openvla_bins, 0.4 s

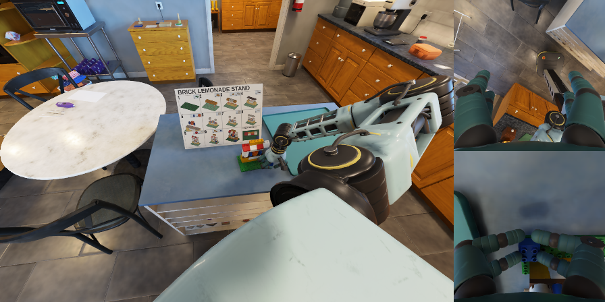R 211 74 735, -1 60 80, -98 16 -13, 7, tips 19 -13 106, 19 10 105, -19 18 108, -19 -18 108. L -466 113 14, 0 61 79, 75 -52 40, 112, tips 19 66 131, 19 -66 131, -19 -66 131, -19 66 131. Base. Head -41 52. Camera 645, 0 -61 -79

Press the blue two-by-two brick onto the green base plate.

128 130 131 128 128 128 15 128 128 128 128 128 128 128 128 128 128 128 128 128 129 128 128 128 128 255 128 128 128 128 128 128 128 128 128 128 128 128 128 128 128 128 128
